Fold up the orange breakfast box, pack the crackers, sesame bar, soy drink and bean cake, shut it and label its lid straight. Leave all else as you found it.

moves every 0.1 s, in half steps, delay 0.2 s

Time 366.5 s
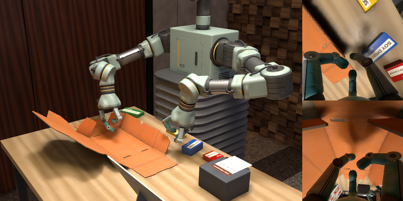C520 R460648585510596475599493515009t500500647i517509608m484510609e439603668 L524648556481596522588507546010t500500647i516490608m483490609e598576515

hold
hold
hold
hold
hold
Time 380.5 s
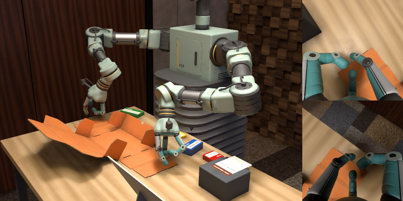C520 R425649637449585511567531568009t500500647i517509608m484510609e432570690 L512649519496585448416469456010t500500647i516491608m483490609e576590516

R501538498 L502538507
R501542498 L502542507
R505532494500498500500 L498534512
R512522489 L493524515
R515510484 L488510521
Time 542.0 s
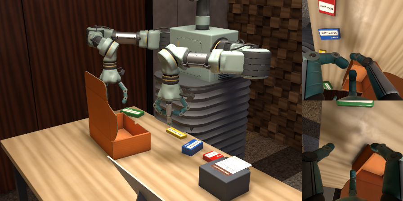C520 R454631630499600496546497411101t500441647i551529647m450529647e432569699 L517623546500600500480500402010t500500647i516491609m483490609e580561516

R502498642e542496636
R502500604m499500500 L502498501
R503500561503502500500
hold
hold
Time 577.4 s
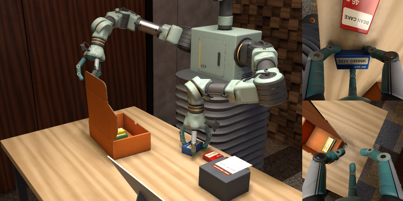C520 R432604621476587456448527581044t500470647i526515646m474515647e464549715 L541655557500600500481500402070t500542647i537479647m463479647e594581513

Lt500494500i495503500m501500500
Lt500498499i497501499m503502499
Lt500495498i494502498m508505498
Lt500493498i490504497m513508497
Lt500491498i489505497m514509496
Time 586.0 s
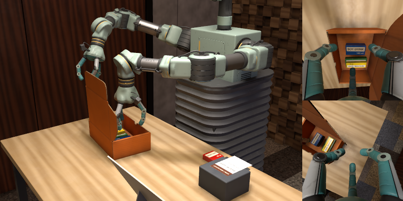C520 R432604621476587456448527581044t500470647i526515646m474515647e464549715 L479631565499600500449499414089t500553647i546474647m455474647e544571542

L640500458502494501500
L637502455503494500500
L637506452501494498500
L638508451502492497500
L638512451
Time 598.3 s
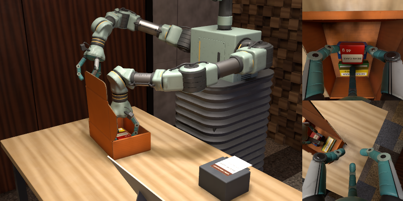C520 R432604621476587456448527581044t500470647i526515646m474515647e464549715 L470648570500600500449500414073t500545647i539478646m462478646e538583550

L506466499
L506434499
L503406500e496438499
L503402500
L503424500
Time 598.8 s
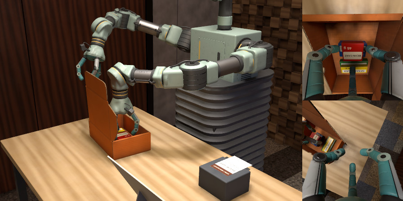C520 R432604621476587456448527581044t500470647i526515646m474515647e464549715 L470644570500600500449500414073t500545647i539478646m462478646e538580549

hold
hold
hold
hold
hold
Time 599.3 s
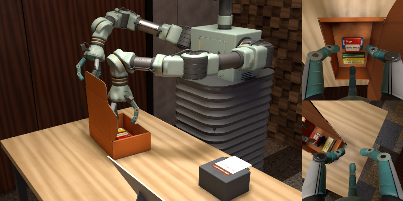C520 R432604621476587456448527581044t500470647i526515646m474515647e464549715 L470632570500600500449500414073t500545647i539478646m462478646e538571549

L525484469501498508500t500492500i493504500m507504500
L545470436502498517500t500488500i490506500m510506500
L561454406504498524500t500488500i490506500m510506500
L566446397503502528500t500497499i496502499m503502499
L560440395502506530500t500488496i484509495m515509495
L552434396501512531500t500498500i497501500m502501500
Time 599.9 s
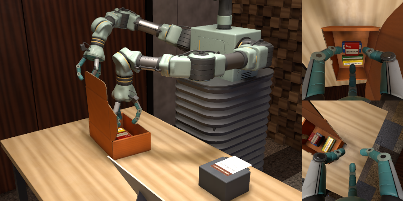C520 R432604621476587456448527581044t500470647i526515646m474515647e464549715 L474628563493600500450497414054t500534647i531483647m470483646e546570540

L542430395501518531500t500488497i486508495m513508496
L530426394501524531500t500503502i504497502m496498503
L515426390501530531500m496498502
L501430389500536533500i507496503
L484436385502542532500
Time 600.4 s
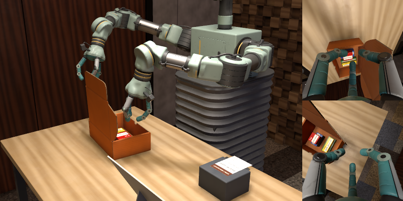C520 R432603621476587456448527581044t500470647i526515646m474515647e464549715 L483617545475597503445489417032t500525644i520489644m480488644e566570523

L474446391502542532500
L478464419504532524500
L487480454
L495490483499508507500
hold
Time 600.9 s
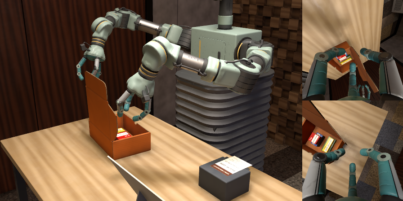C520 R432604621476587456448527581044t500470647i526515646m474515647e464549715 L480604522456589514429476434044t500530646i526485646m474485646e573573520

hold
hold
R504506485 L494506513
R507516472500498500500 L486516527
R508524461 L479524540
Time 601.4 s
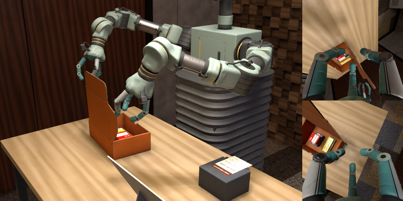C520 R432603621476587456448527581044t500470647i526515646m474515647e464549715 L479603520454587516428474436044t500530646i526485646m474485646e572574520

R507526455 L475528544
R507526455500498500500 L477526545
R510524455t500504500i498498501m504498500 L478526547500498500500t500496500i497502500m503502500
R509522459t500505500i497498501 L482522542501494498500t500495500m504502500
R510518462501504498500i496498500m504498500 L483518538501488498500i496502500
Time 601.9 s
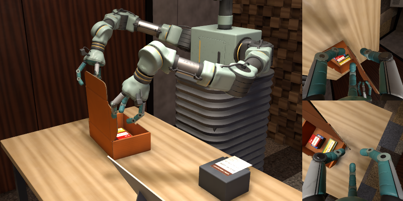C520 R433608614477587456447526581044t500470647i526515646m474515647e462550709 L475608526454588516428474436044t500530646i526485646m474485646e569576522

R508512468504514495500t500503499i496498499m504498499 L487512533501476493500t500497499i496502499m504502499e480490512
R508508473508528493500t500508497i490494496m510494496e499484440 L489508530500464490500t500491496i488507495m512507495
R507504478509538492500t500500501i499500500m501500500 L493502525499456489500t500498499i498502499m503501499
R508500481511542493500t500498501m498501501 L495498522499452489500t500494499i494504498m507504498
R508498483511544493500 L498496519497450490500t500505503i506497503m494497503
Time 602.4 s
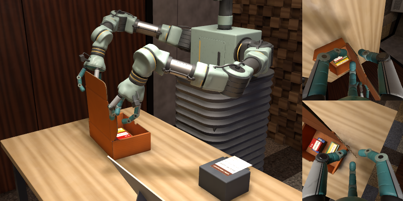C520 R434612607477588459452526584030t500477646i520512646m480511645e461550700 L471612533456589511434476429030t500523645i519489645m480489645e566577523

R507496485509544495500 L501496518499448492500t500504502
R505496491508532496500 L502496517499448494500
R504496495504520498500i501500500 L508496516502450497500
L509496517506450499500
R503496500500506500500t500501500i500499500 L512496517506450502500t500499500i499500500m501500500
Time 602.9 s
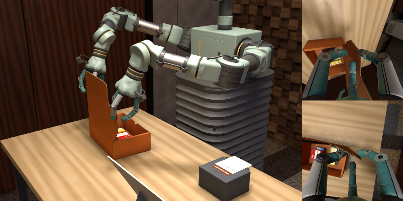C520 R434612604472592471476522595033t500475647i521513646m479512646e461545689 L470612536460592498457479412031t500524646i520489646m480489646e562571526

R510498500499516502500t500504498i495497498m505497498 L512496520503448502500t500495498i495503498m505503498
R517498498499530504500t500508497i490494496m509495496 L511498521501448506500t500493497i492504497m507505497
R522498497495542506500t500505499i493496498m506497498 L511498521499448507500
R524498496493548505500 L510498523501448508500t500494498i496502499
R522496495489550504500 L508498522503448510500i499500500m500503500
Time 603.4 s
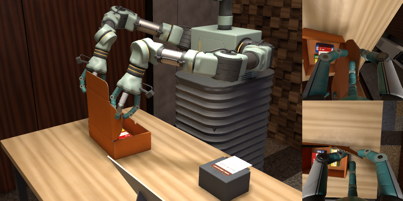C520 R435612604469592476488521597027t500478645i519511646m482510645e462544687 L472612539463592485492481402028t500525646i518490645m483488645e561566527

R521496493489552501500i497499499m499500501 L505496522504448511500t500494499i499501500m500503500
R519496492486552502500t500499500i498499499m498501501 L504496521507450513500t500494498i498501499m501504499
R520496490484550500500t500497501i500501500m497502502 L504494521510450513500t500494498
R520494490483550499500t500496502i500501501m496502502 L501494521512450514500t500493498
R521494489481548498500 L501492524512450514500t500495499i500500501m498503501
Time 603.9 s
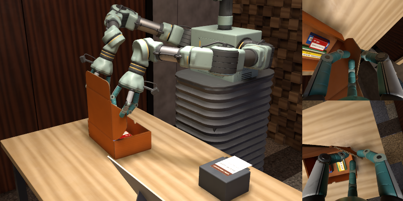C520 R439612603460590482520527594023t500481645i519510646m484509645e463543682 L473612543464590474527484405020t500523646i514492644m488490644e559561529

R523494487482542496500t500497502 L501492524510456513500t500497500i502499502m496501502
R523494487484534498500t500498500 L500492526510464513500t500498500i503498502m495500503
R526496487487522497500t500499500i495499498 L501494528508478509500t500498499i504498501m494499502
R528496484i494499498 L501494531507488508500t500498499i503498501
R529496482494504498500i494499497 L500496533506498505500t500498499i503499501
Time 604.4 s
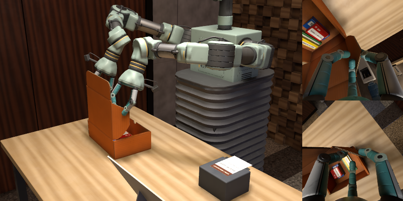C520 R442612601456588485547537580032t500477647i523512648m481511646e463543678 L473611547465588470556494417020t500523647i514492645m488491644e556558532

R528496481494500498500t500501500i494498498 L498494532505502504500t500499499i504498501m496498501
R523496480494496498500i494498498 L495496532505504504500
R523496477494496498500i494497498 L492496532505504504500t500497499
R520494475492494497500 L489496530506506505500
R518494474491494495500 L488494529509506505500t500495499
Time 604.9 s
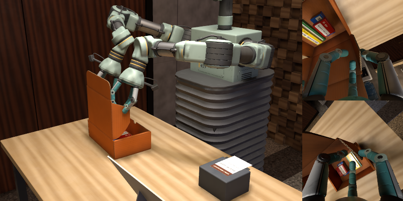C520 R447611597456588483551540576030t500477647i521513647m481511646e463543676 L472611552463588471559499420030t500526647i519489646m482489646e555557533

R515494474489494494500 L485494526511506506500t500495499
R513494474489494494500e498510493 L483494525511506506500
R511494473489494494500i495497498 L481494524511506506500t500495498
R507494472489494494500 L480494520511506506500t500495498
R504494470491494493500 L478494518511506506500
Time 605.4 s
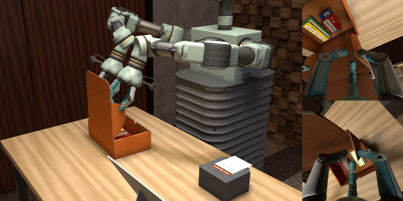C520 R449611592459588477550543576029t500478647i520512647m481511646e463545674 L470611557459588477557505418031t500524647i520489646m481489646e554558534

R501496473491494493500 L478496515511506506500
R500496480i497498498 L484496510
Lt500496499
Ri498498499 L498498503502502501500
Ri499498500 Lt500497499
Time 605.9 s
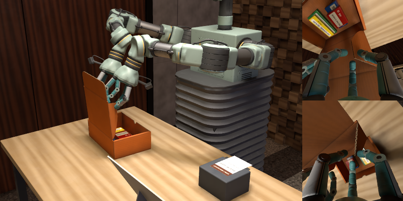C520 R450610586465588469549545575028t500478647i518511646m481511646e463547674 L465610561455588485553513416029t500522646i520489646m481489646e552561535

Lt500498499
hold
R500498503i499499500 L504496498498498499500t500499500
R498500516505500504500i500499500 L516498492492492497500t500499500
R492500532509500507500 L530500485485486493500t500500501
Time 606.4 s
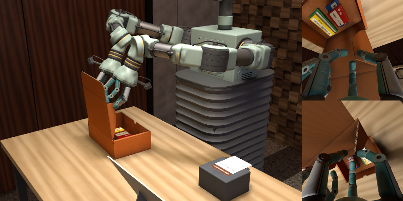C520 R450610586465588468549546574028t500478647i518510646m481511646e462547674 L464610561455588486552514416028t500521646i520489646m481489646e552562535

R487502546516502512500 L537502476482484491500t500501500
R482502552519506512500i501500500 L539502467480486490500t500506500i503498500m496498500
R476500550517508511500 L532500459485490490500t500507500
R474500546514508508500t500496500i504502501m497502500 L527502455488496493500t500506500i503498500
R475500539509494507500t500495500i506503501m496503500 L521500460491510498500t500504500
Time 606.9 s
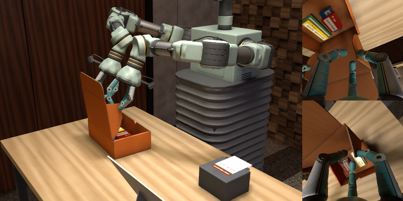C520 R448611593460588476547543577028t500478647i519511646m481511646e463545675 L470611557461588474559503420033t500524646i521488646m479488646e553558535

R478500531504478508500i505503500 L516500467493526502500t500501500
R483500525500464510500 L513498477493538505500t500499500
R487500520497456510500i500501500 L510498480492544507500
R491498518497452510500 L512498484491546508500
R492496519496452512500t500499500i501501500m498501500 L517496485490546510500t500501500i501499500m498499500
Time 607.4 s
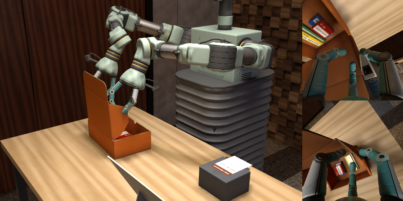C520 R443611599457587475537542583038t500473647i524514646m477514647e462544681 L473611550458587474549498413039t500528646i523486646m477487646e558559531

R500488526497460510500 L526488490493538509500
R510480533495468509500i501500500 L535478494494528508500
R523468541 L550468501496518505500i501500500
R534460550 L559460506
R542454556 L568454510
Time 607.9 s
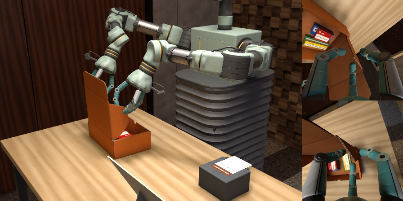C520 R442611603460584463512545589041t500472647i525515647m475515647e461547694 L476610548448584482527496404041t500529646i524486646m475486646e567565523

R543452555500498500500e518472552 L568454510
R533464542 L552464508
hold
R510490510
hold
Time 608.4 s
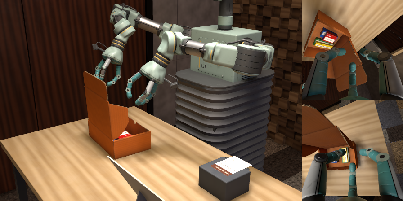C520 R449602613461583460507546588041t500472647i525514647m475515647e464543705 L488602549446583483523495403042t500529646i525486646m475486646e577559520

hold
hold
hold
hold
hold
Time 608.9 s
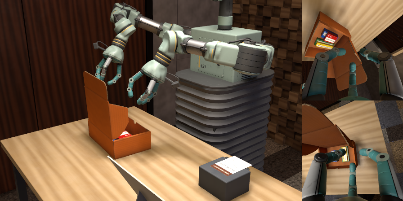C520 R449602614461583460507546589041t500472647i525514647m475515647e464542706 L488602549447583483523495403042t500529646i525486646m475486646e577559519

R502496501
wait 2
R492492501489510489500t500492500i507504500m493503500 L491490511489514501500
R477486500479518478500t500483500i514508500m486508500 L480482522475526503500
R467484500469526468500t500476500i520512500m480511500 L471476531465538503500
R460480499464528464500t500474500i523513500m477513500 L466474534458542502500
R460480499464530462500 L464472533456542501500
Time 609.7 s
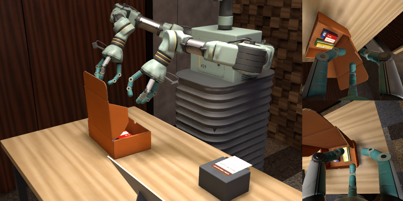C520 R448601613463583458512549586054t500464647i530517647m470517647e464544708 L487601550445582482518491402042t500529646i525486646m475486646e576558520

R461478497465528460500t500491499 L464472533453542501500
R462478496467528458500 L464474533453540501500
R460480496469528458500 L466474534453540501500
R460480496471528456500 L466474534453540498500
R460480496472528455500 L464472533453538498500
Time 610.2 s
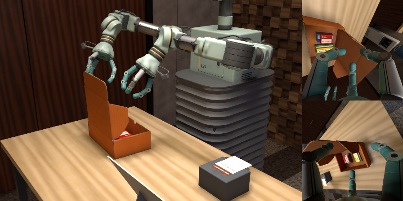C520 R441598613475580445542560568105t500439647i552530647m447530647e463552715 L480596557439575476491462408042t500529646i525486646m475486646e568556524

R462478496473526453500 L464472533451538497500
R462480496474526452500 L464472533451536497500
R462478496476524450500 L466474534450536496500
R461478495476524450500 L467474532450534496500
R461480495478524450500 L467474532448534495500
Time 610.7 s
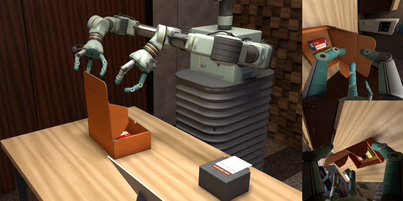C520 R434594612487575436568554549106t500439646i553530647m447530647e462558717 L473591562433568470470438427042t500529646i525486646m475486646e560553530

R462482496482522452500 L468474531451530494500
R474484497487516464500 L477480523464522497500
R488490499492508478500
hold
L502496501497502500500
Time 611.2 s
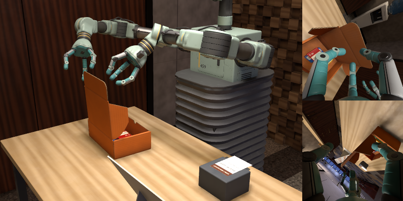C520 R425591611500567426590532529106t500439646i553530647m447530647e461562714 L465586569428559464454420462042t500529646i525486646m475486646e553550537

hold
R503496500
L501498498
L487498490
L473500479
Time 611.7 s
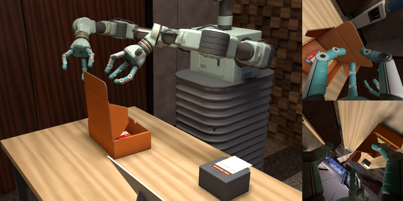C520 R425590610502565424592528527106t500439646i553530647m447530647e461563714 L464586569427557463453418467042t500529646i525486646m475486646e553550538

L461500472
L455502467
L457504471
L463508473498500503500
L476514481494498513500
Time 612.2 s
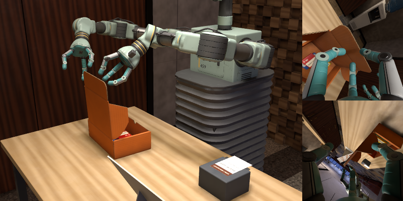C520 R425590610502565424592528527106t500439646i553530647m447530647e461563714 L457586565427558463453419466042t500529646i525486646m475486646e551552538

L489522489490494523500
L502530497485492532500
L510532503483492538500
L517528508481494541500
L520524510479498542500t500498500
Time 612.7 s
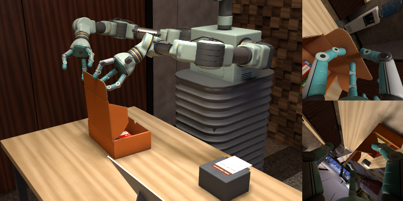C520 R425590610502565424592528527106t500439646i553530647m447530647e461563714 L453590562423549459461413469042t500529646i525486646m475486646e550559538

L521520512477502543500t500495498i498501499m503502499
L521518512474504543500t500489497i493504498m508504498
L521518512475504544500t500484495i488506496m512507495
L520520510475504544500t500480494i485509494m514508494
L517524511476504547500t500482494i489507496m509505496
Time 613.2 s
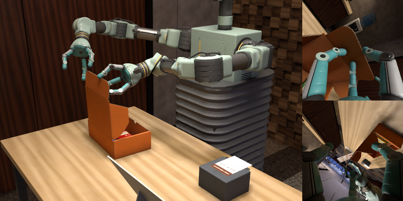C520 R425590610502565424592528527106t500439646i553530647m447530647e461563714 L456593564414516452490402485040t500535648i522487645m479488645e549571536

L517528511475504544500t500485495i498503499m501501500
L518532509480504538500t500489496i505498503m494497503
L520536510483504528500t500490497i509496505m491495504
L521540509492504514500t500490497i510494505m491494504
L523542510496506502500t500489498i508495504m493496503
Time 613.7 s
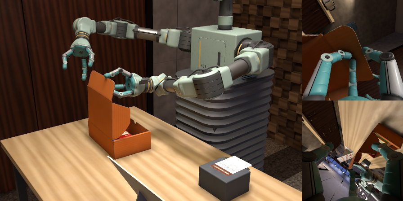C520 R425590611502565424592528527106t500439646i553530647m447530647e461563714 L459594566413483454519402500027t500536648i511494640m487493641e549585537

L524546511499506494500t500483496i502499501m500499500
L523548510502506491500t500475494i494503498m507504497e509516495
L519554508503508490500t500465489i484509491m517510491e508514496
L516560505504508488500t500455483i475514483m525515483e509512495
L512540504503508492500t500503501i512493505m488493505e508504493
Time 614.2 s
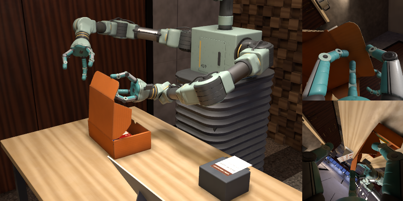C520 R425590611502565424592528527106t500439646i553530647m447530647e461563714 L463599569412479458522403503034t500539648i515491643m484490643e551591537

L513536506502508494500
L510534503502506494500m482488509
L508536499t500507502
L501538496502504497500t500501500
L497540495
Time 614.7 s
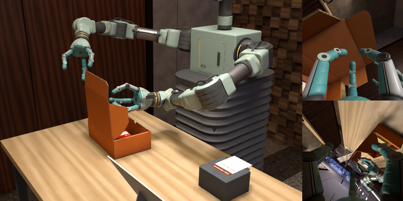C520 R425590610502565424592528527106t500439646i553530647m447530647e461563714 L465610569409485463517401500038t500528646i523487646m477487646e552593535

L491538495t500501500
L487534497
L482530496
L484526495
L489518494
